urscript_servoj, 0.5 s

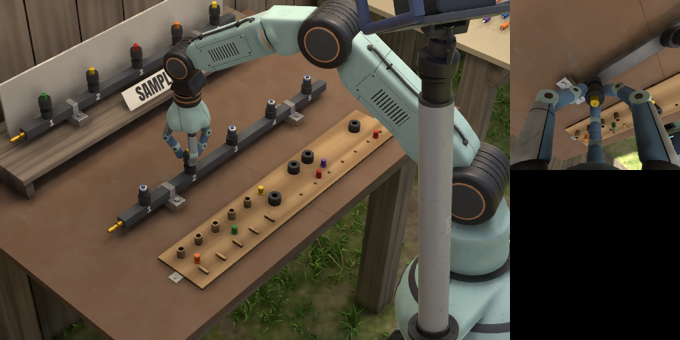R joints -14 39 75 -2 57 169, 565 141 896, 0 0 -100, -90 -43 0, 26, tips 0 -21 146, 18 11 146, -17 11 147. Torso joints 236. Base. Camera -495 1148 2109, 49 -57 -65, -75 -66 2
servoj([-0.2365, 0.6748, 1.3035, -0.0422, 1.0000, 2.9519])
rq_move(209)
set_thumb([0.000, -0.021, 0.146])
set_index([0.018, 0.011, 0.146])
set_middle([-0.017, 0.011, 0.147])
set_torso([0.236])
set_base([0.000, 0.000, 0.0000])

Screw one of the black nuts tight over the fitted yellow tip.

servoj([-0.2364, 0.6760, 1.3005, -0.0416, 1.0034, 2.3360])
rq_move(194)
set_thumb([0.000, -0.025, 0.146])
set_index([0.021, 0.013, 0.146])
set_middle([-0.022, 0.013, 0.147])
